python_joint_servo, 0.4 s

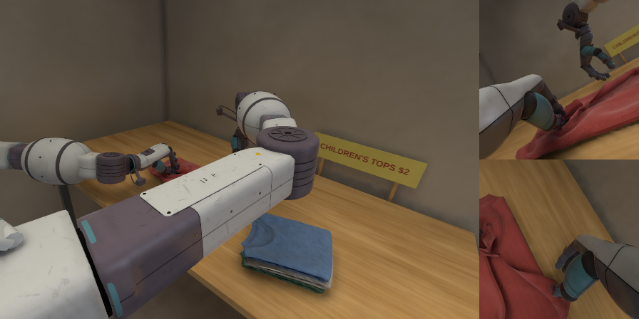R joints 130 21 -95 61 93 -82 17, 904 -77 856, -46 -18 -87, 80 34 -49, 34, tips 21 30 153, 30 85 155, 6 85 155. L joints 95 54 -76 124 -9 -64 87, 797 132 832, 67 -9 -74, -74 3 -67, 0, tips 20 -48 154, 29 -63 155, 5 -61 155. Torso joints 275. Base. Camera 126 -459 1321, 81 38 -44, 47 -88 9
right.servo_j([2.276, 0.367, -1.655, 1.064, 1.625, -1.427, 0.303])
right.gripper.move(0.034)
right.move_thumb(0.021, 0.030, 0.153)
right.move_index(0.030, 0.085, 0.155)
right.move_middle(0.006, 0.085, 0.155)
left.servo_j([1.652, 0.934, -1.319, 2.169, -0.163, -1.109, 1.514])
left.gripper.move(0.000)
left.move_thumb(0.020, -0.048, 0.154)
left.move_index(0.029, -0.063, 0.155)
left.move_middle(0.005, -0.061, 0.155)
torso.move(0.275)
base.move(0.000, 0.000, 0.000)

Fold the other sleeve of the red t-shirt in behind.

right.servo_j([2.266, 0.368, -1.655, 1.070, 1.616, -1.417, 0.307])
right.gripper.move(0.035)
right.move_index(0.030, 0.085, 0.154)
left.servo_j([1.652, 0.934, -1.319, 2.169, -0.163, -1.108, 1.515])
left.move_thumb(0.025, -0.080, 0.141)
left.move_index(0.028, -0.042, 0.146)
left.move_middle(0.007, -0.051, 0.150)
